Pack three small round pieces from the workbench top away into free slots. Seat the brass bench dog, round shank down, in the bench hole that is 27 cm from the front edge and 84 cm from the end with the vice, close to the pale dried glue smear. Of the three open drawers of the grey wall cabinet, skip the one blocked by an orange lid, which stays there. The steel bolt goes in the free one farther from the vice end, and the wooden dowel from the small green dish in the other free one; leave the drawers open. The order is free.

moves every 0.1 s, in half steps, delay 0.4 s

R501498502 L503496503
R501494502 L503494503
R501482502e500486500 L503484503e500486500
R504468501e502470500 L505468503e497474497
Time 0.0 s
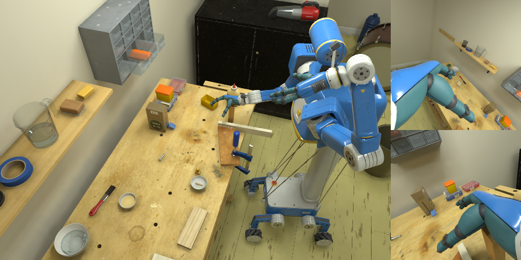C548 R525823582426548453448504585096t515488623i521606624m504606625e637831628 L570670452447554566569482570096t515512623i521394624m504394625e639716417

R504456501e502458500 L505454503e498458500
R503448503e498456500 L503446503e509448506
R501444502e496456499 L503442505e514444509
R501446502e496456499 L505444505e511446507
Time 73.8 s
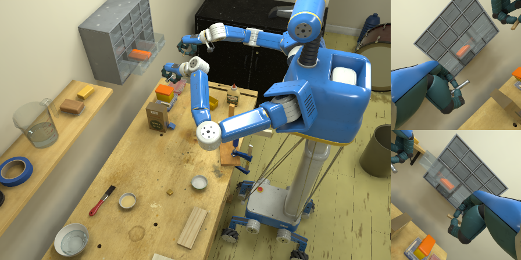C548 R480739600460591509411459521000t518535606i519552608m507544565e576743642 L462741552463592515582540459000t518467606i519448608m506455563e510732454

hold
R504488499e500492500 L502488499e500492502
R504474501e500476500 L502474499i502508495e500476502
R502456500e498462500 L502456499e500462502
R502446499e495454497 L504446499e499456504
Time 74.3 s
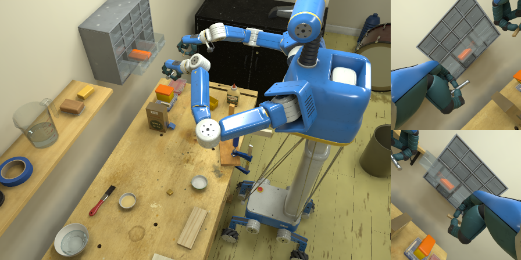C548 R479739600460591509411459521000t518535606i519552608m507544565e576743642 L463739553462591516582541459000t518467606i519448608m506455563e509731455

R505444497e495452497 L504442499e499452504
R504448499e498452500 L504448499e499452504
R504452499e498456500 L502454499e500456502
R502458500e498460500 L502458499e500460502
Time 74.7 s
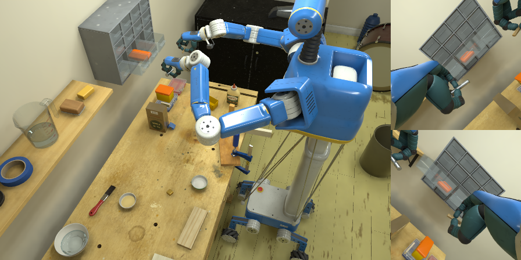C548 R479733600460591509411459521000t518535606i519552608m507544565e576739642 L463733553462591516582541459000t518467606i519449608m506455563e509726455

R502464500e500464498 L502462499e500466502
R502462500e500462498 L502462499e500464502
R502462499e500462498 L502464500e500462502
R505476497e502474499 L504474499e500472500
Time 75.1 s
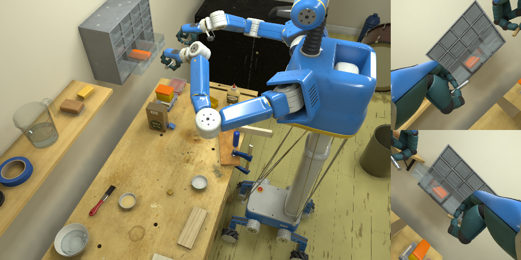C548 R480723600460591509411459521000t518535606i519552608m507544565e575729642 L463722553462591516582541459000t518467606i519449608m506455563e509716455

hold
hold
R500496500 L502498500
hold
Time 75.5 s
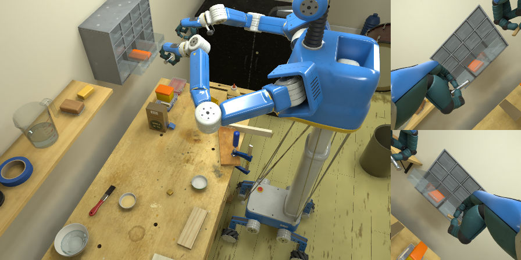C548 R479716600460591509411459521000t518535606i519552608m507544565e575721642 L463716553462591516582541459000t518467606i519449608m506455563e509709455

hold
R484494507500500498500 L482494506499500498500
R464492514499500496500 L462492514
R444492520497500493500 L444492520497500495500
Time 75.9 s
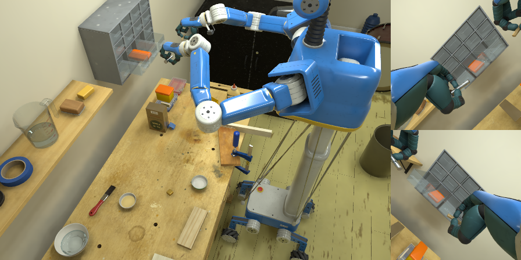C548 R479716600460591509411459521000t518535606i519552608m507544565e576720642 L463715553462591516582541459000t518467606i519449608m506455563e509707455

R435496524497500493500 L435496524496500493500
R431494525499500494500 L431494525496498493500
R433492523499500494500 L432494525497500493500
R435490522499500494500 L435492524497500495500
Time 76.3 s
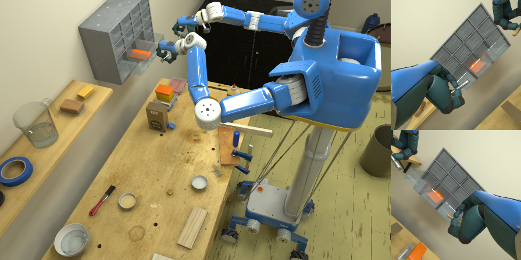C548 R474715602462592509410461521000t518535606i519552608m507544565e574719640 L458715554464592515582539459000t518467606i519449608m506455563e509707457

R437492522497500493500 L437490522497500495500
R437490522497498493500 L437490522497500495500
R437492522499498494500 L437492522497500493500
R437500524499500494500 L437500524497498493500
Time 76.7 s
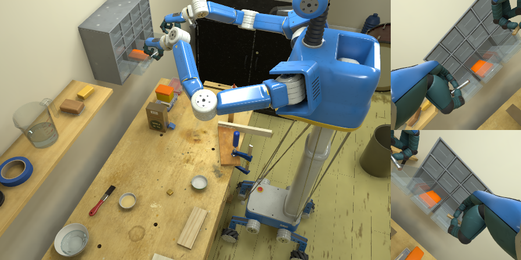C548 R460715607468594508408467521000t518535606i519552608m507544565e566714635 L443715560469594512585533458000t518467606i519449608m506455563e506704467

R439512523498500491500 L439510523496500493500
R458532515497500487500 L457534517494500488500
R478552507497500485500 L477552509491500486500
R491564504498500483500 L489564504491500486500
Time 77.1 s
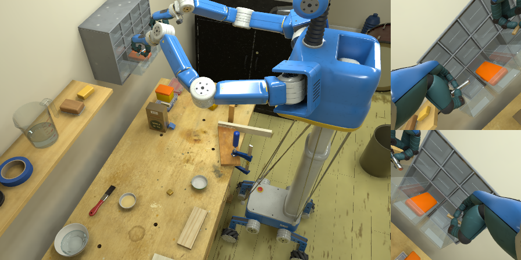C548 R446714612473596506406473521000t518535606i519552608m507544565e558707627 L429714565474596509586527457000t518467606i519449608m506455563e505699479

R495562503497500485500 L493562503493500486500
R498558501496502489500 L498558500494500488500
R500550500498502491500 L502548499496500493500
R504536499499500494500 L504538499497500495500
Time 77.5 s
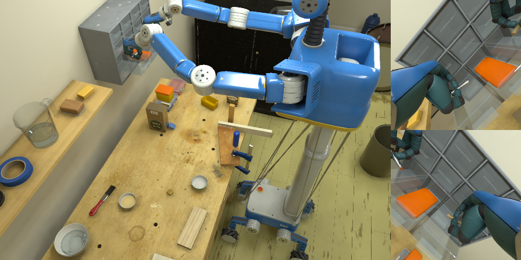C548 R437723615483599504404483521000t518535606i519552608m507544565e551701617 L421723568483599504588517456000t518467606i519449608m506455563e507696493

R507522497 L505524497
R507510497 L507510497
R507502497500500500500 L507500496500498500500
hold
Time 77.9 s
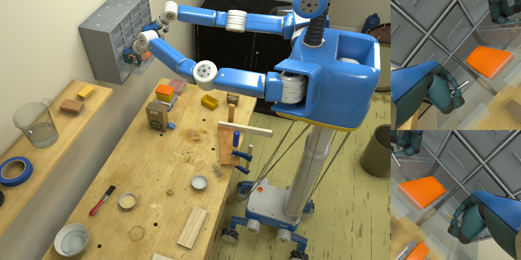C548 R436735616492600502403492522000t518535606i519552608m507544565e547700610 L419735568491600500589508456000t518467606i519449608m506455563e509698502

L507496497500500500500
R506496499
Lt500499500
hold
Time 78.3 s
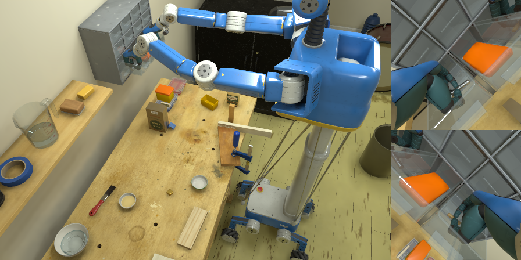C548 R436738616493600502403493522000t518535606i519552608m507544565e547701608 L419737568492600500589507456000t518467606i519449608m506455563e509699503

hold
R511498498 L507496496
R511498498 L509496496
hold
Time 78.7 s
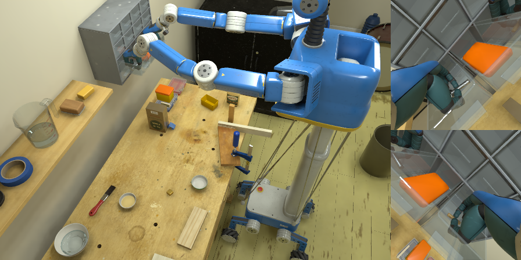C548 R436737616493600502403493522000t518535606i519552608m507544565e547701608 L419737568492600500589507456000t518467606i519449608m506455563e509698503

hold
hold
Rt500502500i501497498 Li501505496
Rt500501500i500499500 Lt500499500i500501499
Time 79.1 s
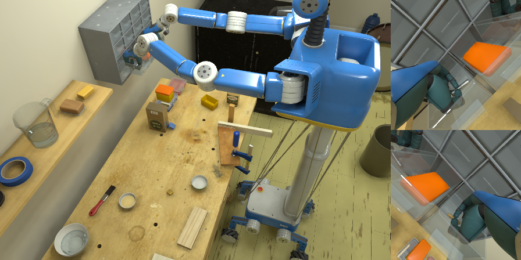C548 R437738616493600502403493522000t518535606i519552608m507544565e548702610 L420737568492600500589507456001t518468607i519449608m506455563e509699503

Rt500498500i500502500 Lt500502500i500499500
Rt500496500i499504500 Lt500504500i500497500
Rt500495500i499505500 Lt500507500i499491500m500500501
Rt500497500i499507500m500500502 Lt499508501i498486499m500501505
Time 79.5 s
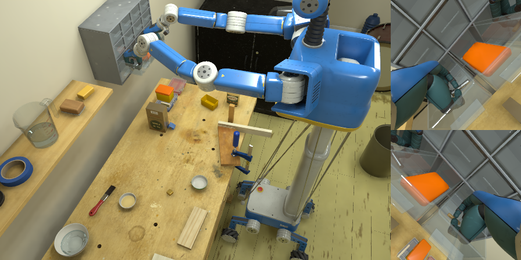C548 R437738616493600502403493522000t517535606i519552608m507544565e548702610 L420737568492600500589507456001t518468607i519448608m506455563e509699502

Rt500501500m500498504 Lt500503500i499490500m500502507
Rt500503500m500500506 Lt500497499m500501507
Rm500500506 Lt500495499m500500506
Rm500500505 Li500501500m500499504
